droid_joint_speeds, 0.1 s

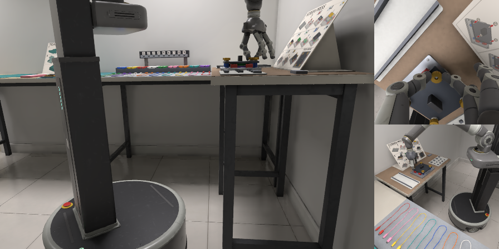R joints -7 54 -23 78 7 61 47, 712 -84 915, 1 0 -100, 8 -100 0, 22, tips 0 -24 175, 30 95 176, 0 21 178, -30 95 176. Torso joints 815. Base. Camera -258 -996 909, 52 82 -26, 84 -54 -2

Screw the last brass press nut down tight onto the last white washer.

[0.00, 0.00, 0.00, -0.01, -0.01, 0.01, 0.00, 0.85, 0.000, -0.042, 0.011, 0.000, 0.000, 0.000, 0.000, 0.057, 0.016, 0.000, 0.013, -0.002, 0.000, 0.000, 0.000, 0.00]
